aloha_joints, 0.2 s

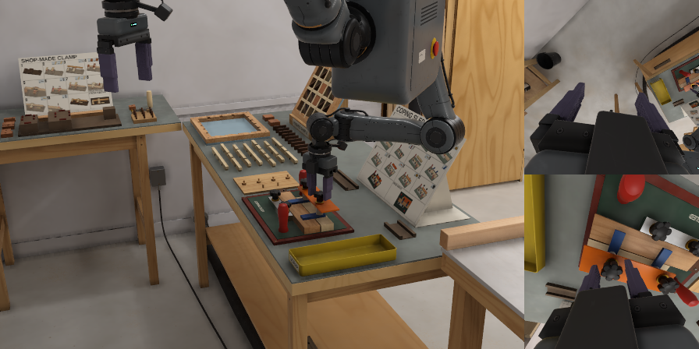R joints -28 -4 6 119 -42 -92 -40, 257 -215 109, 0 -1 -100, 97 -25 0, 47. L joints 0 135 4 111 -74 43 119, 371 466 593, 0 0 -100, 0 -100 0, 94. Torso joints 742. Base. Camera -459 1457 883, 45 -82 -36, -88 -47 -2
[0.003, 2.355, 0.071, 1.937, -1.291, 0.746, 2.076, 1.00, -0.480, -0.067, 0.097, 2.080, -0.737, -1.604, -0.693, 0.50, 0.742, 0.000, 0.000, 0.000]

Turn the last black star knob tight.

[0.003, 2.355, 0.071, 1.937, -1.290, 0.746, 2.076, 1.00, -0.456, -0.121, 0.163, 2.067, -0.899, -1.618, -1.025, 0.07, 0.742, 0.000, 0.000, 0.000]
